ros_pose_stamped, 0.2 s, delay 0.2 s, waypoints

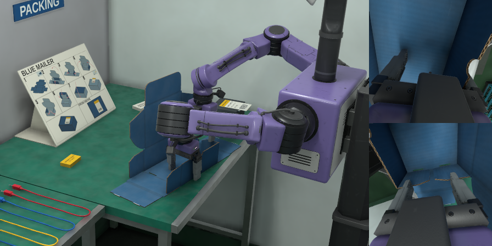R 464 -66 91, 0 0 -100, 99 -14 0, 82. L 448 78 16, 0 -14 -99, -99 14 -2, 94. Base. Camera -330 1572 929, 43 -81 -40, -88 -48 4
right_pose: {position: {x: 0.4639, y: -0.0657, z: 0.0909}, orientation: {x: -0.754, y: -0.657, z: -0.002, w: 0.001}}
right_gripper: {position: 0.0816}
left_pose: {position: {x: 0.4480, y: 0.0778, z: 0.0161}, orientation: {x: 0.655, y: -0.753, z: 0.052, w: 0.046}}
left_gripper: {position: 0.0940}
base: {forward: 0.0000, left: 0.0000, turn_left: 0.000}

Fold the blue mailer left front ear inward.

right_pose: {position: {x: 0.4658, y: -0.0651, z: 0.0769}, orientation: {x: -0.755, y: -0.656, z: 0.000, w: 0.001}}
right_gripper: {position: 0.0823}
left_pose: {position: {x: 0.4432, y: 0.0866, z: 0.1061}, orientation: {x: 0.696, y: -0.717, z: 0.023, w: 0.034}}
left_gripper: {position: 0.0540}
base: {forward: -0.0001, left: 0.0000, turn_left: 0.000}
